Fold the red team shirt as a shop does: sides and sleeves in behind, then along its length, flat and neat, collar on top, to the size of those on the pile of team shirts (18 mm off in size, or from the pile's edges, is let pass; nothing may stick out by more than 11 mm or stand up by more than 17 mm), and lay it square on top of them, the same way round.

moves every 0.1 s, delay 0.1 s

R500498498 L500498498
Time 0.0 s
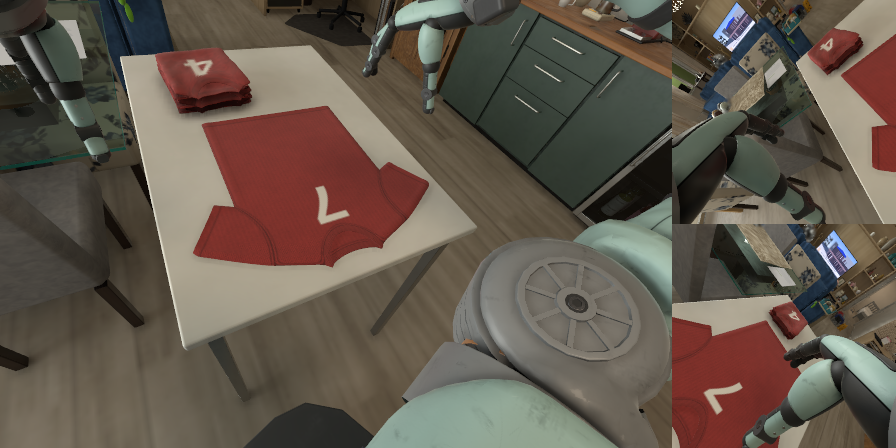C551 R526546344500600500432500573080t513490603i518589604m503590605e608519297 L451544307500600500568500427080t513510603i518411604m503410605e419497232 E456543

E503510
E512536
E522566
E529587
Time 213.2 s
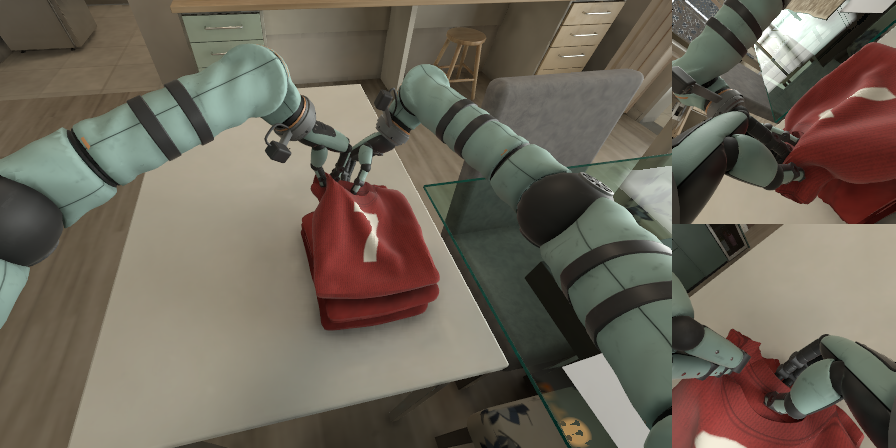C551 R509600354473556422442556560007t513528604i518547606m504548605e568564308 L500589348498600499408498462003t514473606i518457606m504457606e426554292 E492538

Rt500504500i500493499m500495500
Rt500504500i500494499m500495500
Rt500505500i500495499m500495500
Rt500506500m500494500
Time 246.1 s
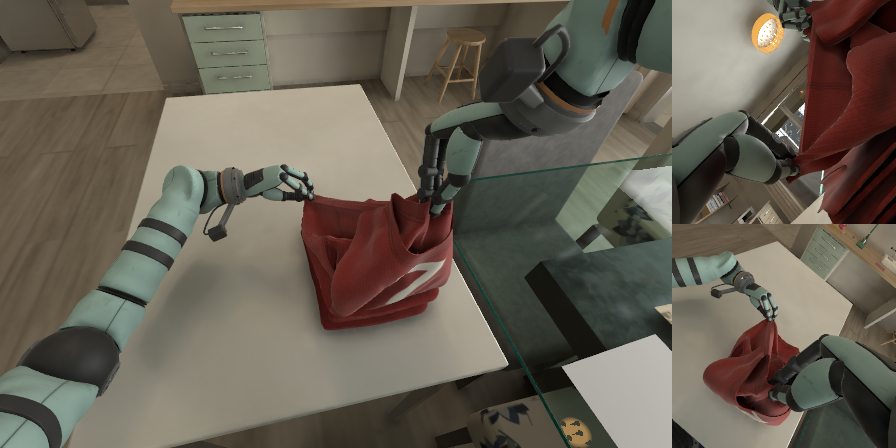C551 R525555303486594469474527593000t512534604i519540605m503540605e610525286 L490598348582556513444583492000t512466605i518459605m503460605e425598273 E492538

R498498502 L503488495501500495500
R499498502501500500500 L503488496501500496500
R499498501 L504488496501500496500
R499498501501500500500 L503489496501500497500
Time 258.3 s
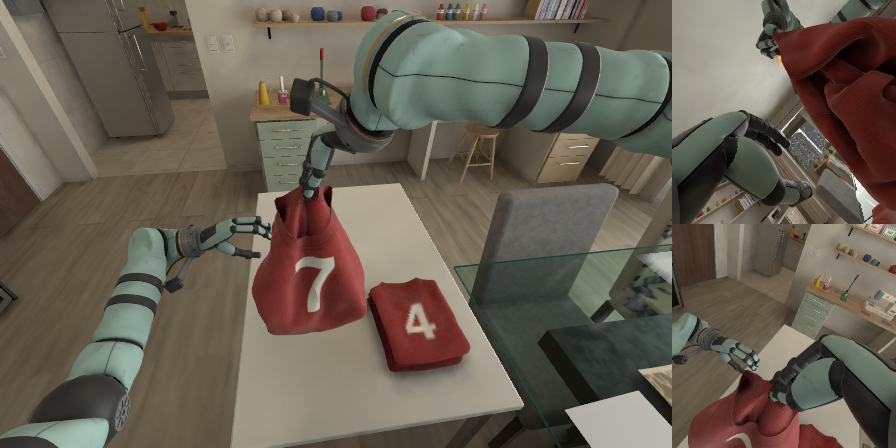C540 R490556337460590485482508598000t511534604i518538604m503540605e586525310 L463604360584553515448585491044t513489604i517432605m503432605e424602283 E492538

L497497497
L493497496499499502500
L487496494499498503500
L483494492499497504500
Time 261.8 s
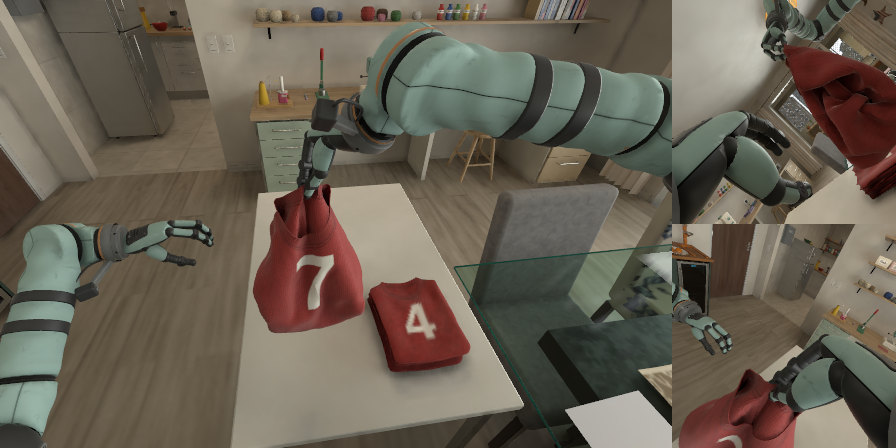C540 R490556338463592488458495591000t511534604i518538604m503540605e589531311 L437599351567571523433571477044t513489604i517432605m503432605e405605270 E492538

R499499500507487500500
R500498500508486500500
R500498500508486500500
R500499500507487501500
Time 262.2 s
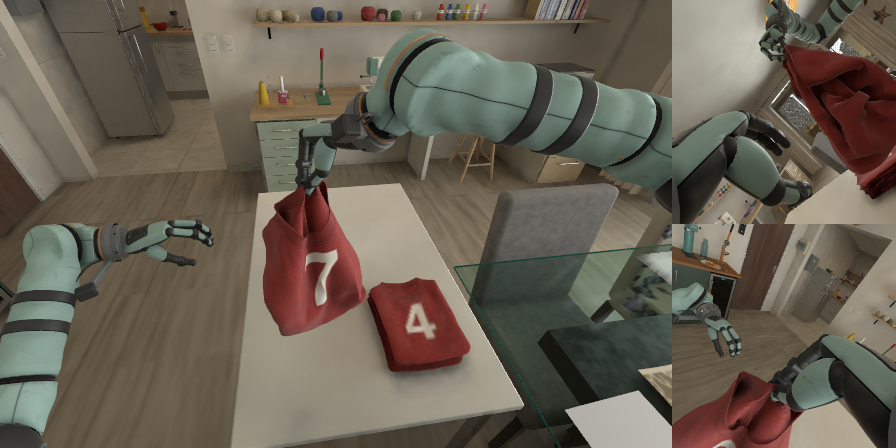C540 R489556339465593491441485579000t511534604i518538604m503541605e590536312 L437599350567571523433571477044t513489604i517432605m503432605e405605270 E492538

R499499500507487501500
R499498500507487500500
R499499500507487500500
R499499500508486500500
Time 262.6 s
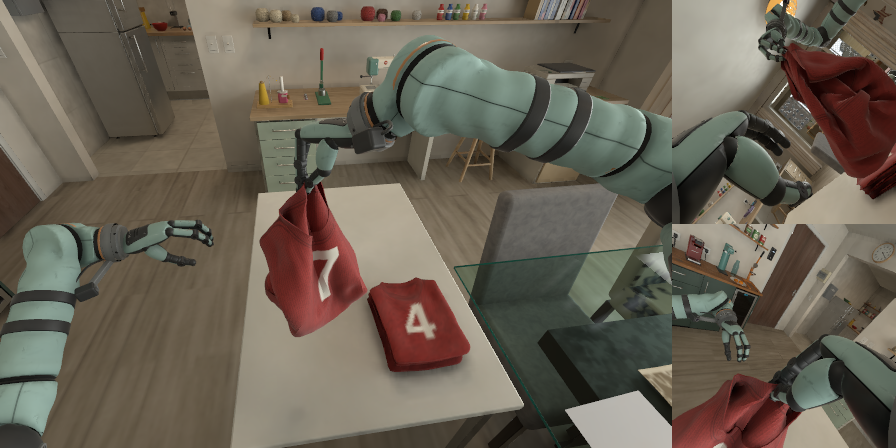C540 R489556340466594495425476561000t510535604i518538604m503542606e591541312 L437599350567571523433571477044t513489604i517432605m503432605e405605270 E492538

R500498500508486500500
R500498500507487500500
R500498500507487500500
R499499500507487500500
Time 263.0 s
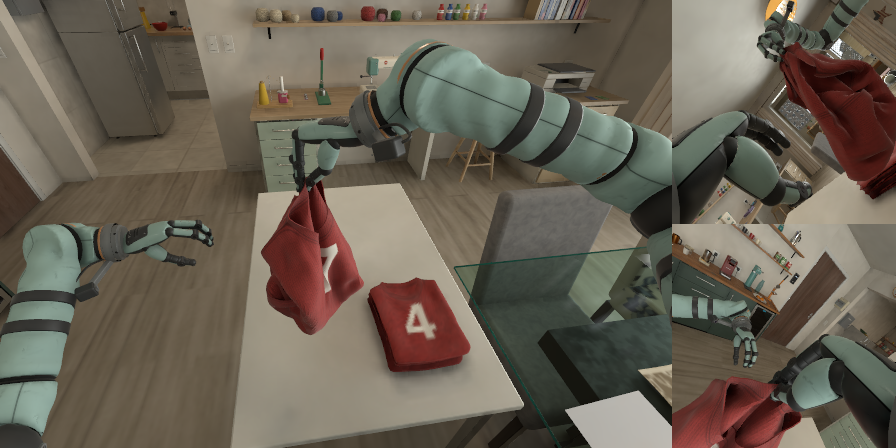C540 R488556340467594498415471544000t510535604i518537604m503542606e590545313 L437599350567571523433571477044t513489604i517432605m503432605e405605270 E492538

R499499500507487500500
R500499500507488500500
R500499500506490500500
R500498499505491500500
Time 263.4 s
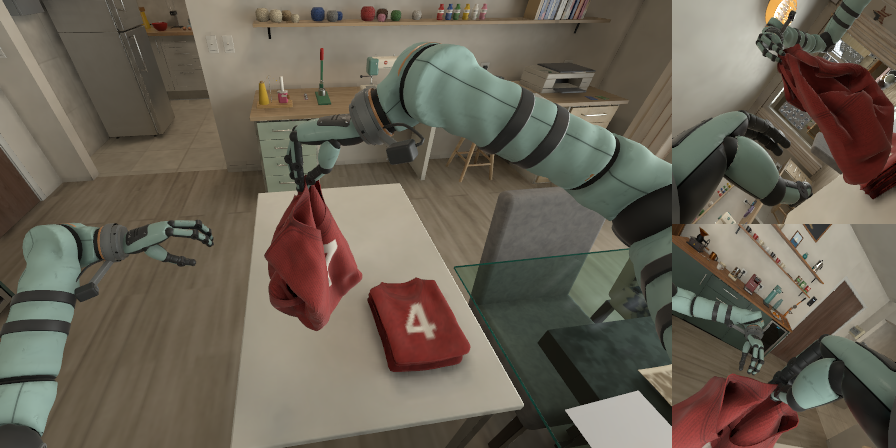C540 R488556341467594502408467521000t510535604i518537604m503542606e588550314 L437599350567571523433571477044t513489604i517432605m503432605e405605270 E492538

R500498499504494501500
R500499499502496500500
R500499499501498500500
R500498499501499500500
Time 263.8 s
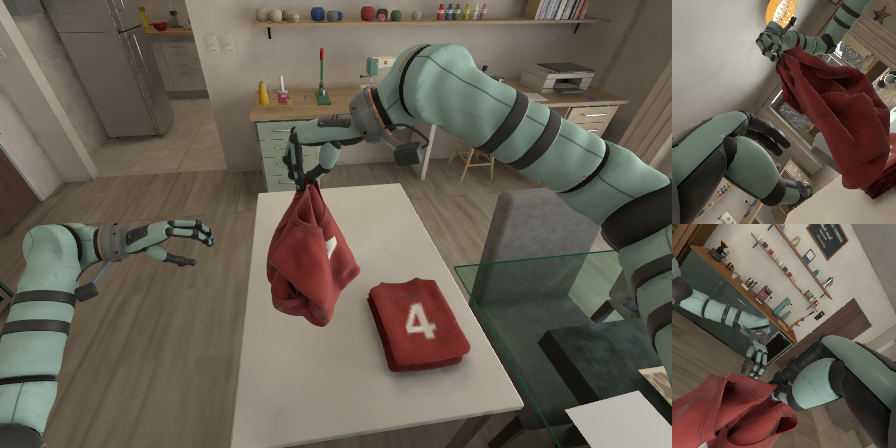C540 R488556341466594503407466512000t510535604i518537604m503542606e587551315 L437599350567571523433571477044t513489604i517432605m503432605e405605270 E492538

hold
hold
hold
hold
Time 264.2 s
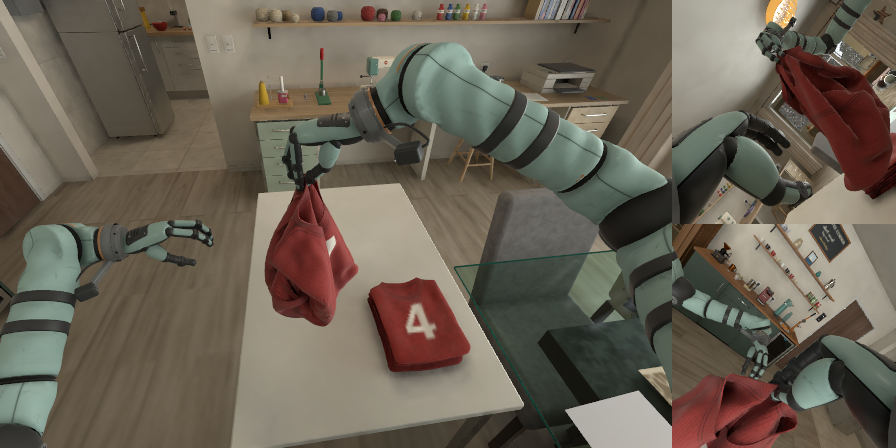C540 R488556341466594504407466511000t510535604i518537604m503542606e587551315 L437599350567571523433571477044t513489604i517432605m503432605e405605270 E492538

hold
hold
Ri495476483
hold
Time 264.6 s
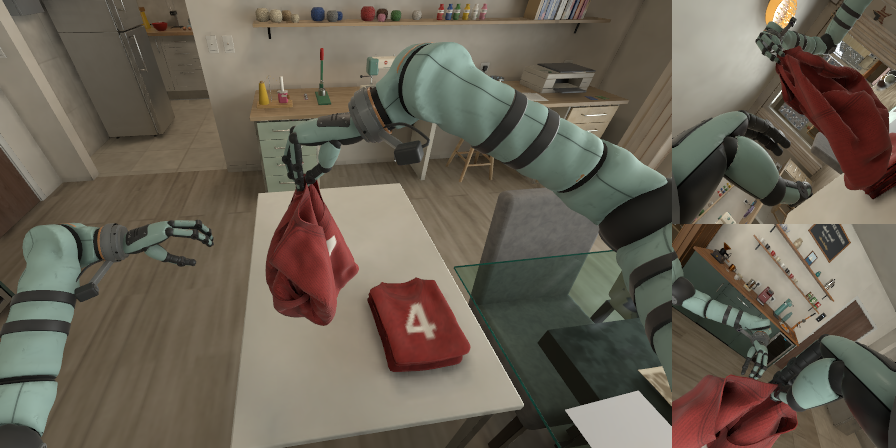C540 R488556341466594504407466511000t510535604i518537604m503542606e587551315 L437599350567571523433571477044t513489604i517432605m503432605e405605270 E492538

hold
hold
hold
hold
hold
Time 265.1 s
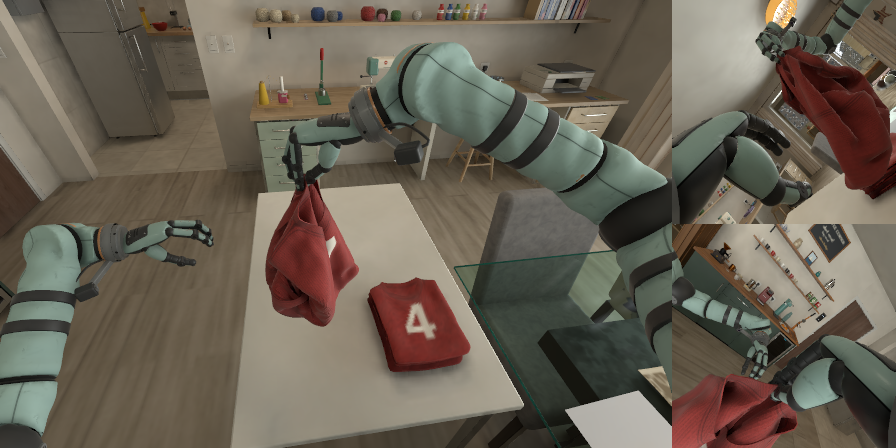C540 R488556341466594504407466511000t510535604i518537604m503542606e587551315 L437599350567571523433571477044t513489604i517432605m503432605e405605270 E492538

hold
R501498500 L501497499499499500500t500499500
R501498501 L501495500497498499500i500501500m500501500
R500497502 L500492501495497498500
R499496504 L500490502494496498500
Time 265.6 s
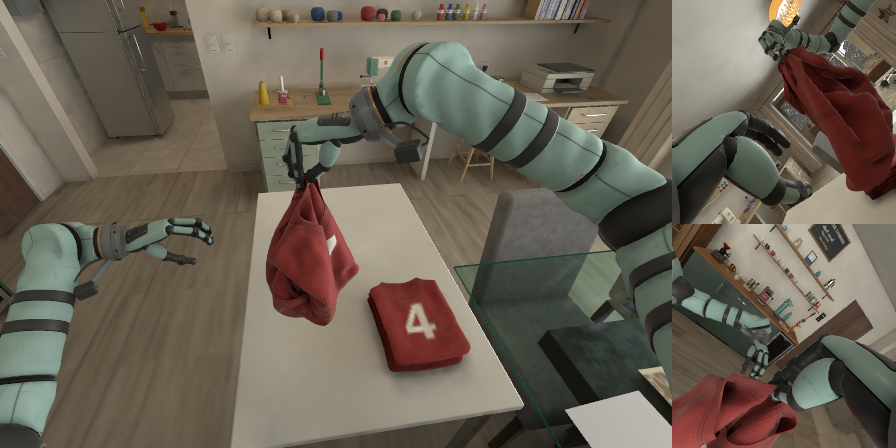C540 R488556343466594504407466511000t510535604i518537604m503542606e587551315 L437597351568571521435571472043t513488604i517433605m503433605e405605270 E492538

R499496506 L501487503492494497500
R499496508 L502485504490492496500
R499495508 L503484505488491496500
R500495509 L503483505488491496500
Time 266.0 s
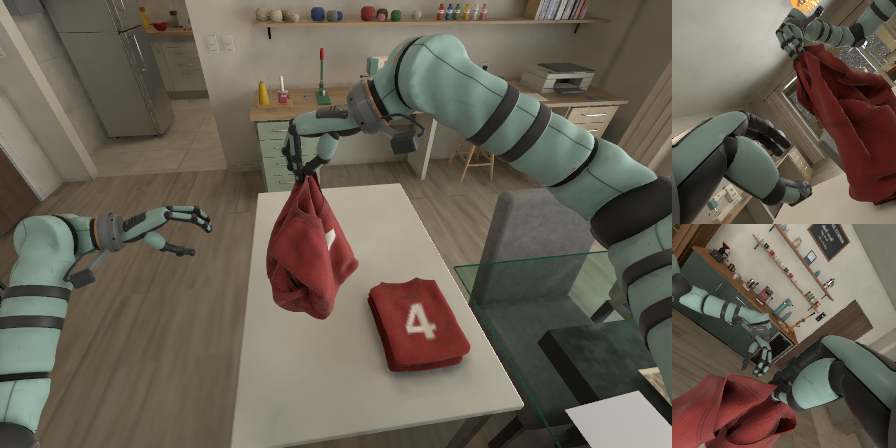C540 R487555346466594503407466511000t510535604i518537604m503542606e584551316 L437592353569570518442568455042t513488604i517433605m503433605e403604270 E492538

R500495510 L504482504488490495500
R499495509 L505483504488490495500
R499495509 L505484503488491495500
R499495509 L505484503489491495500
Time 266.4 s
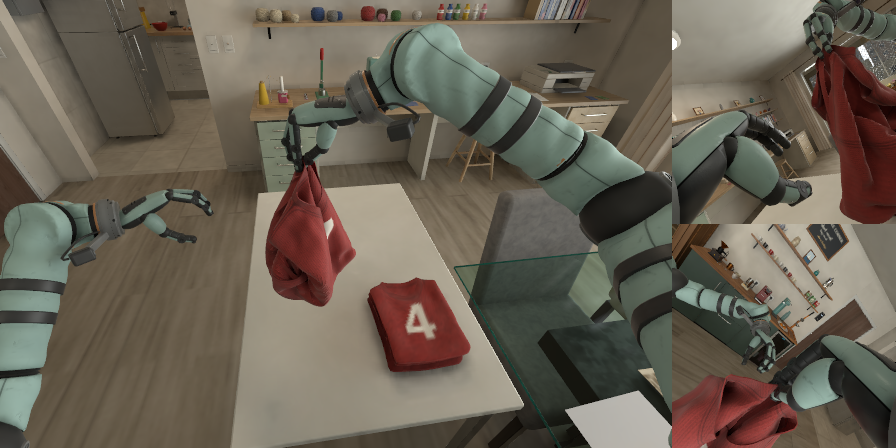C540 R486553351466594503407466511000t510535604i518537604m503542606e581550317 L439585355572568515455561435042t513488604i517433605m503433605e401602270 E492538

R499495509 L506484503489491495500
R499495509 L507484502488491496500
R499494510 L507484501489491496500
R499495509 L507485500490492496500e498495503
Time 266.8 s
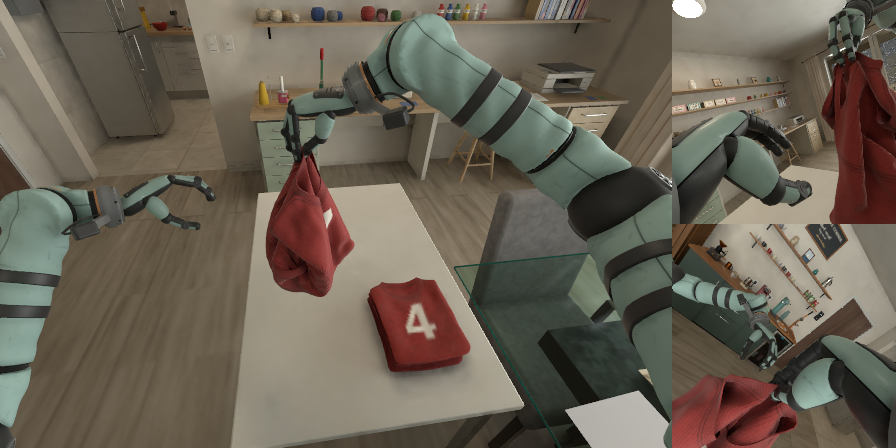C540 R486552355466594504407466511000t510535604i518537604m503542606e579549318 L441579357574566513467552421042t513488604i517433605m503433605e399600271 E492538

R499495509 L508486500490492496500
R499495509 L510486501490492496500
R499495509 L512485501491493496500
R499495509 L513485501491493497500
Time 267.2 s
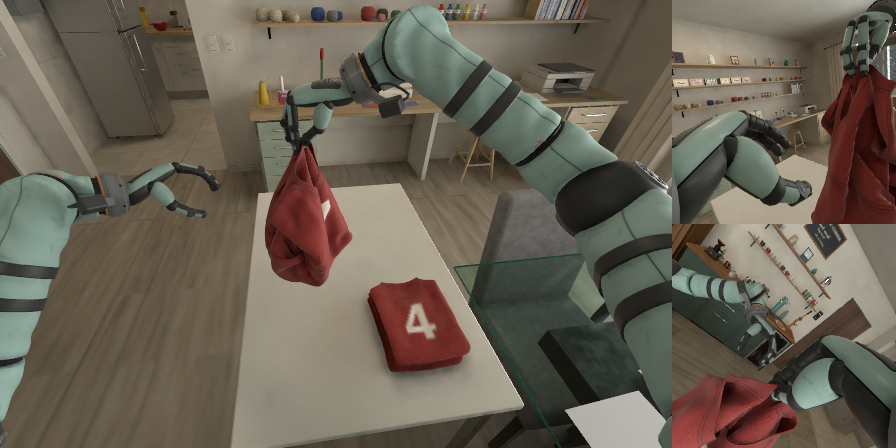C540 R485551360466594503407466511000t510535604i518537604m503542606e575548319 L445574358576564512481540411042t513488604i517433605m503433605e397597272 E492538

R500495509 L514486501490493497500
R499495509 L515486501490493496500
R499495509 L516486501491493496500
R500495509 L517487501491492496500
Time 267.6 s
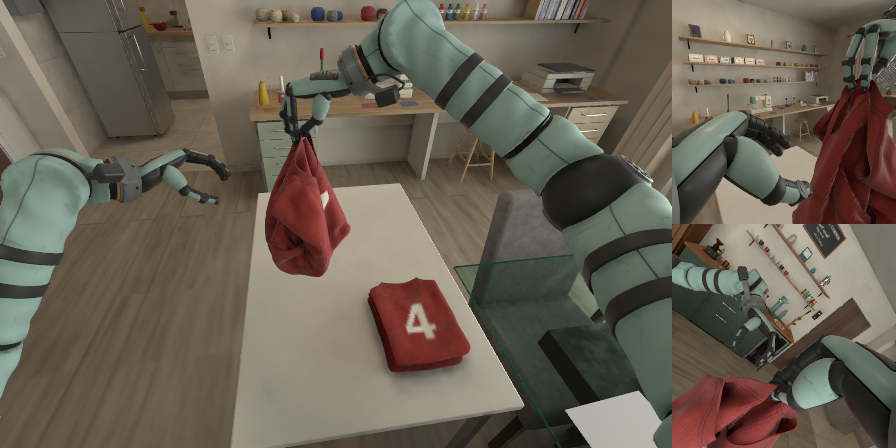C540 R484549365466594503407466511000t510535604i518537604m503542606e570546320 L452567359579561511494526404042t513488604i517433605m503433605e396591276 E492538

R499495509 L518487501490492496500
R499495510 L519487501490493497500
R499495509 L519487501491493497500
R500495508 L518488501492493497500e509490513
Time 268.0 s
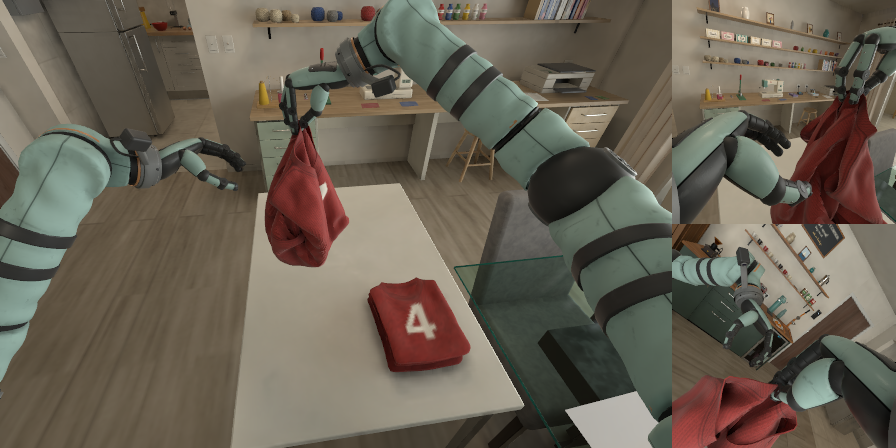C540 R483548370466594503407466511000t510535604i518537604m503542606e565544320 L460562360581558511506511401042t513488604i517433605m503433605e397585281 E492538

R500495506 L516490501493495497500
R500496504 L513492500494496497500
R500497503 L510494499496497498500
R500497501 L507495499498498499500
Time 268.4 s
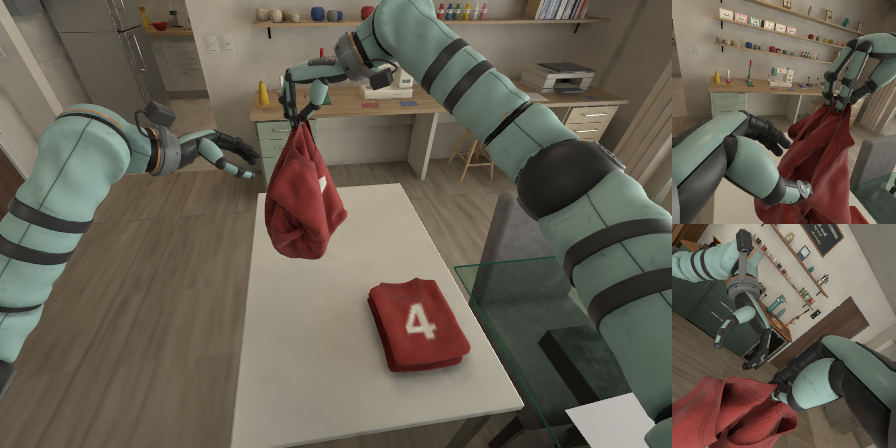C540 R483547373466594503407466511000t510535604i518537604m503542606e563543320 L466559361582556511513502401042t513488604i517433605m503433605e400583284 E492538

L503497499499499500500
R500498499
hold
hold
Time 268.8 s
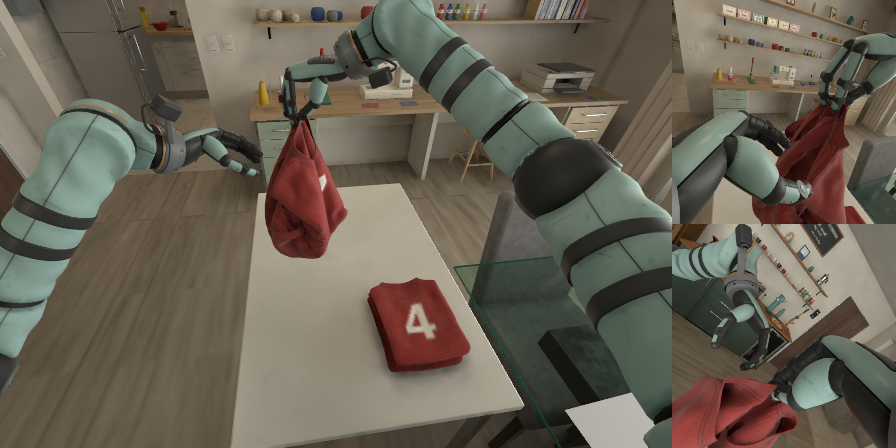C540 R483546374466594504407466511000t510535604i518537604m503542606e562543320 L467559361582556512514500401042t513488604i517433605m503433605e400582285 E492538

hold
hold
hold
hold
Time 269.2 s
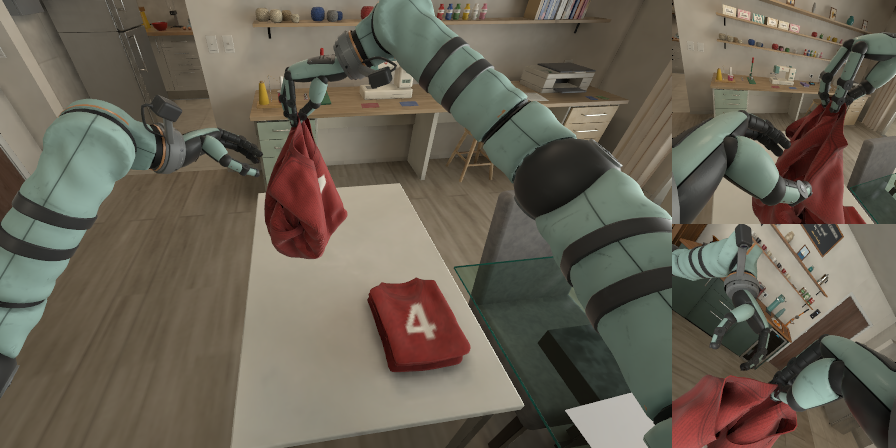C540 R483546374466594504407466511000t510535604i518537604m503542606e562543320 L467559361582556512514500401042t513488604i517433605m503433605e400582285 E492538

hold
hold
hold
hold
hold
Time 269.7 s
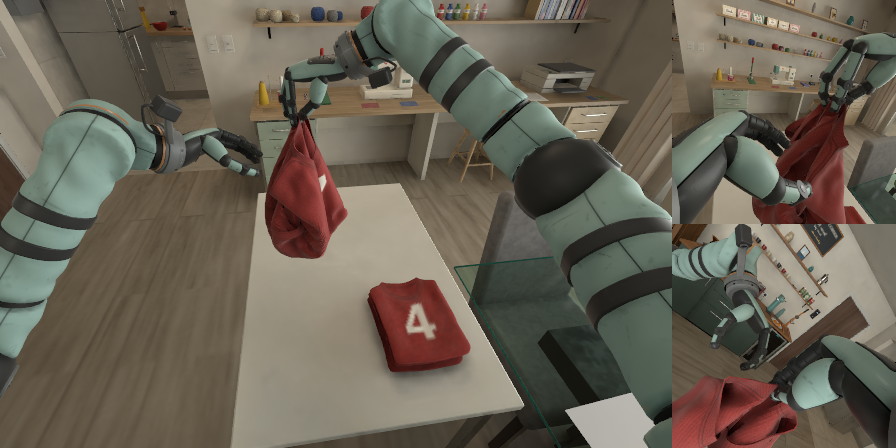C540 R483546374466594504407466511000t510535604i518537604m503542606e562543320 L467559361582556512514500401042t513488604i517433605m503433605e400582285 E492538

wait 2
L502499499t500499500i500501500
L504500499t500496500i500502500m500501500
L505502498t501484498i500510499m500505500
L506503498t500498500i500501500m500501500
L508504499t501486497i500509498m500505499
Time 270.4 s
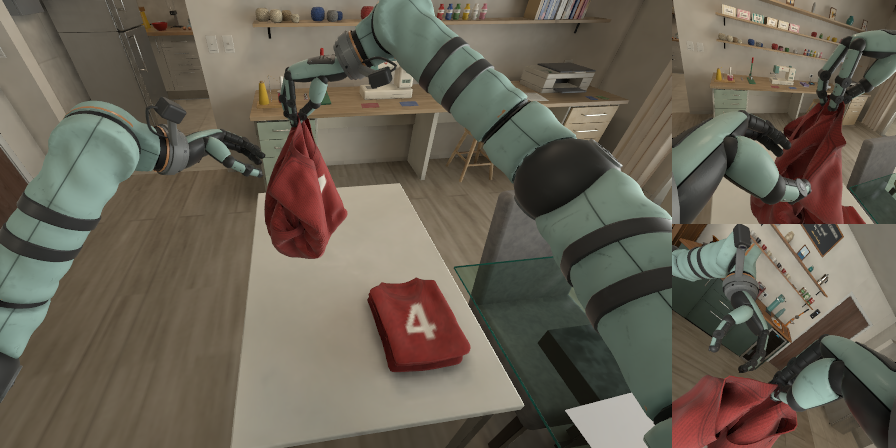C540 R483546374466594504407466511000t510535604i518537604m503542606e562543320 L468560361582556512514500401031t513480604i517438605m503435605e401583285 E492538

L509505499t499507501i500496501m500500501
L510505499
L510505498
L510505498m500499500
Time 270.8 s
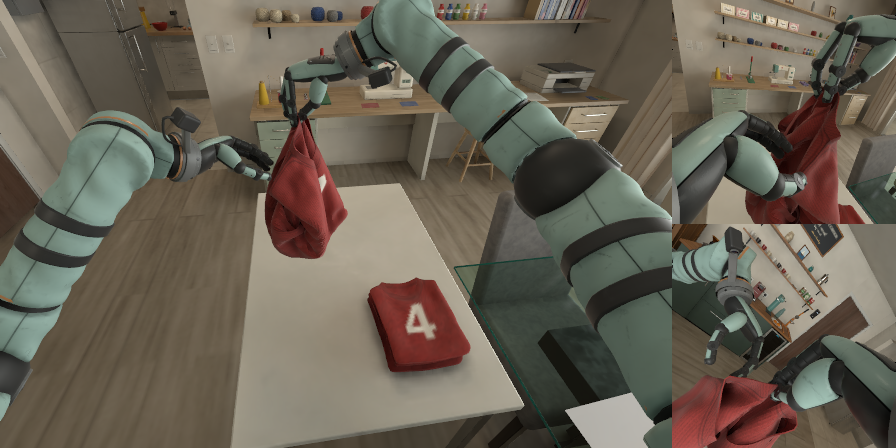C540 R483546374466594504407466511000t510535604i518537604m503542606e562543320 L472563361582556512514500401034t513483604i517436605m503436606e403584285 E492538

L509505499
L508505499500499500500
L507504499
L505502499
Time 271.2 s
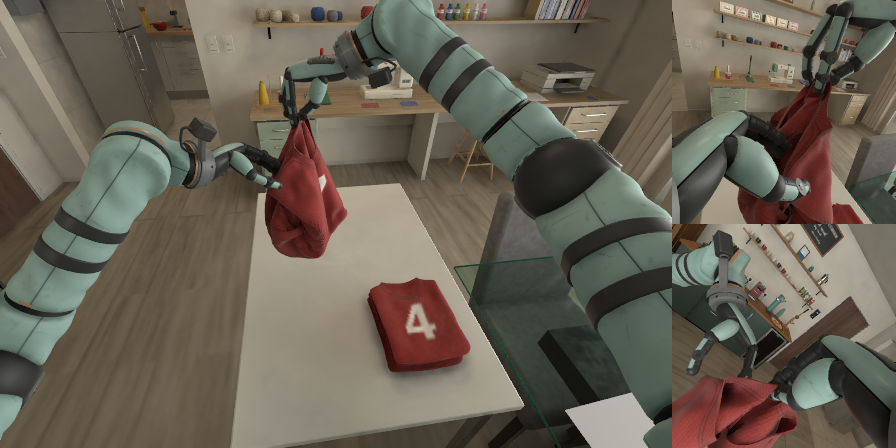C540 R483546374466594504407466511000t510535604i518537604m503542606e561543320 L476566361582556512515500401038t512486605i517435606m503435605e405586286 E492538

L504501498
L502500498
hold
hold
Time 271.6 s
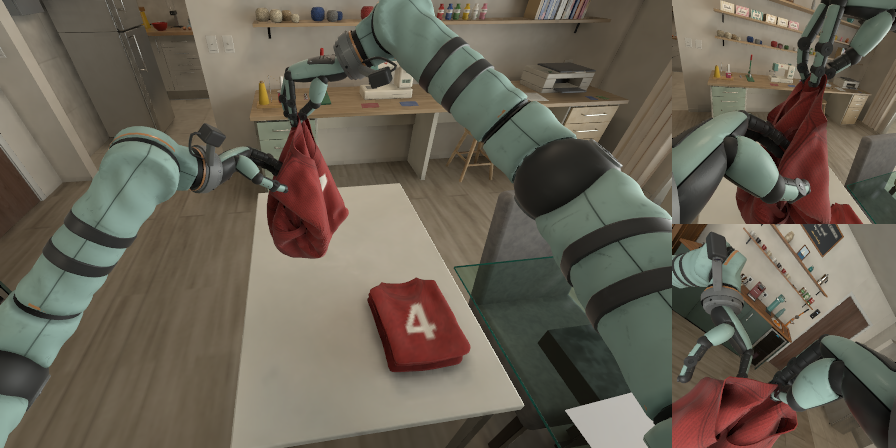C540 R483546374466594504407466511000t510535604i518537604m503542606e561543320 L477567361582556512515500401038t512486605i517435606m503435605e406587286 E492538

hold
Lt500494500i500506500m500505500
hold
Li500506500m500505500
Lt500495500i500507500m500506500
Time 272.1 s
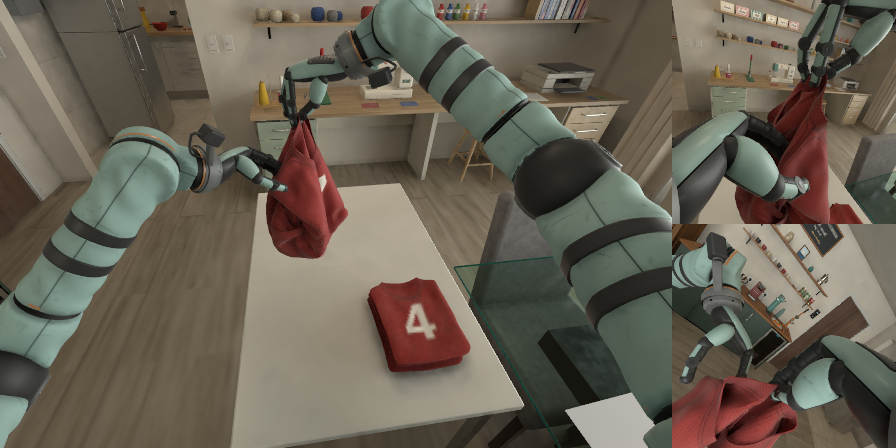C540 R483546374466594504407466511000t510535604i518537604m503542606e561543320 L477567361582556512515500401029t512481605i517440606m503439605e406587286 E492538

Lt500496500i500506500m500505500
Lt500495500i500507500m500506500
Lt500496500i500507500m500506500
Lt500495500i500507500m500506500
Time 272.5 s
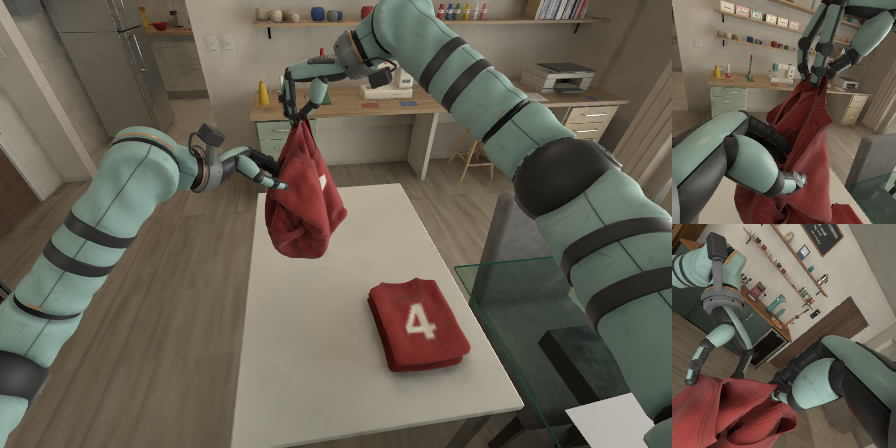C540 R483546374466594504407466511000t510535604i518537604m503542606e561543320 L477567361582556512515500401019t512477605i517446606m503445605e406587286 E492538

Lt500495500i500507500m500506500
Lt500495500i500507500m500506500
Lt500495500i500507499m500506500
Lt500495500i500507498m500506500
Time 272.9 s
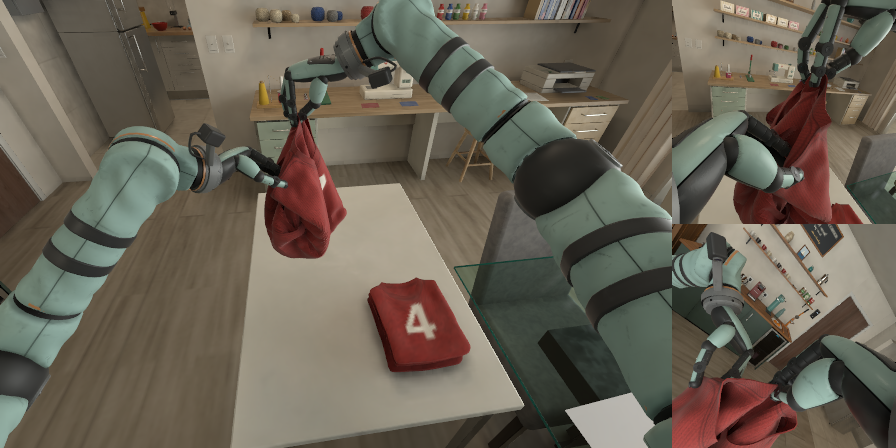C540 R483546374466594504407466511000t510535604i518537604m503542606e561543320 L477567361582556512515500401005t513471605i517455606m503453606e406587286 E492538

Lt500494500i500506498m500506500
Lt500494499m500506499
Lt500492499m500506499
Lt502483494i499510496m501506497
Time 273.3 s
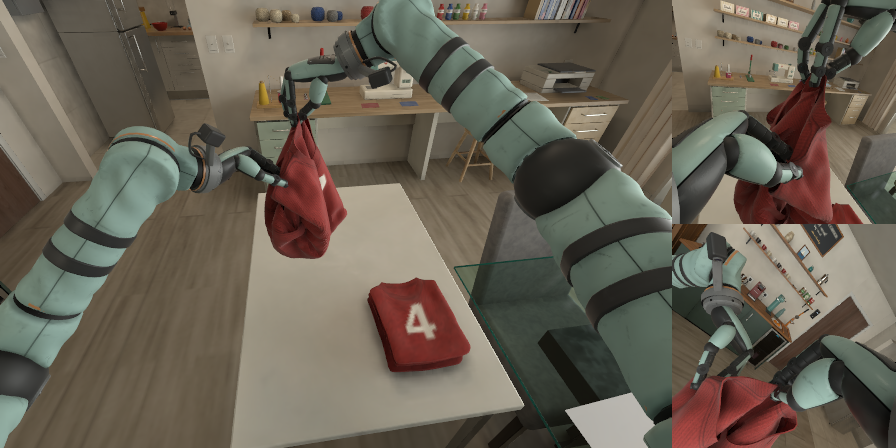C540 R483546374466594504407466511000t510535604i518537604m503542606e561543320 L477567361582556512515500401000t513469606i518458605m503458606e406587286 E492538

Lt504467483i497520489m502511493
Lt507456470i495530481m502516489
hold
Lt506458471m502514491
